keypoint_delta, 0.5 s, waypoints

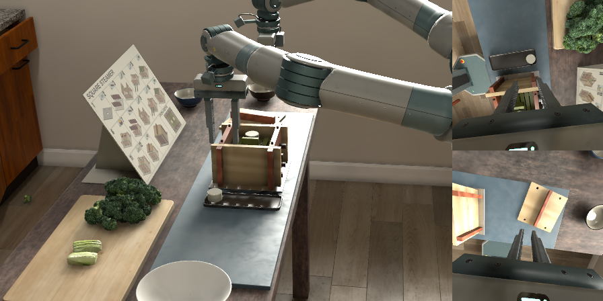R 89 812 2106, 0 100 0, 20 0 98, 20. L -46 812 1740, 0 100 0, -98 0 20, 49. Base. Camera 976, -2 44 90, 100 5 0

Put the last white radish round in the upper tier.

R499500500502500501502500501 L469583450500499502500500500 B500500500
